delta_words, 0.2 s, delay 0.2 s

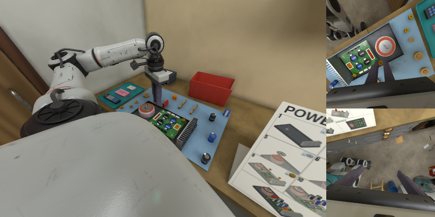R 396 224 -324, 0 100 0, 54 0 -84, 128. L -30 344 438, 0 100 0, -54 0 84, 17. Base. Head 58 42. Camera 440, 0 67 74, 100 0 0

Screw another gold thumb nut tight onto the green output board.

R right 0 L right 29 down 25 near 7 ccw 14 close 17 B500500500 E499500
